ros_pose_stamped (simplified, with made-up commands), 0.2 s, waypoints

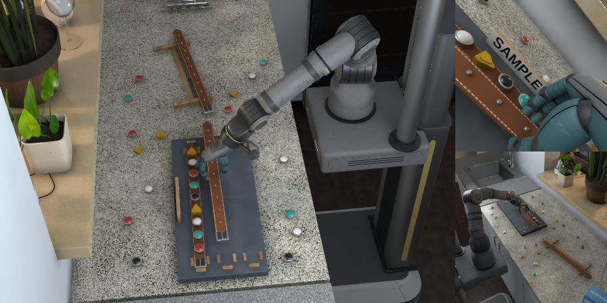R 480 267 61, 0 1 -100, 100 2 0, 25, tips 13 20 104, 18 58 106, 3 58 105. Base. Camera 526 1553 1481, -5 -69 -72, -100 9 -3
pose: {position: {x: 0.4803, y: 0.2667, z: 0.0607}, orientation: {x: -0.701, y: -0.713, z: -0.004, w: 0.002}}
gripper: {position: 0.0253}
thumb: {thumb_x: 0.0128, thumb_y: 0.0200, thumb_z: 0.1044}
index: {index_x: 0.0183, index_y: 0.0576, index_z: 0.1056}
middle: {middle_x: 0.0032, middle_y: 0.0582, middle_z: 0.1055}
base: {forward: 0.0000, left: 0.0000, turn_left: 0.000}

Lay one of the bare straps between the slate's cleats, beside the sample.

pose: {position: {x: 0.4707, y: 0.3122, z: 0.0490}, orientation: {x: -0.705, y: -0.709, z: -0.003, w: 0.002}}
gripper: {position: 0.0103}
thumb: {thumb_x: 0.0139, thumb_y: 0.0337, thumb_z: 0.1013}
index: {index_x: 0.0178, index_y: 0.0486, index_z: 0.1035}
middle: {middle_x: 0.0034, middle_y: 0.0533, middle_z: 0.1041}
base: {forward: 0.0002, left: 0.0000, turn_left: 0.001}
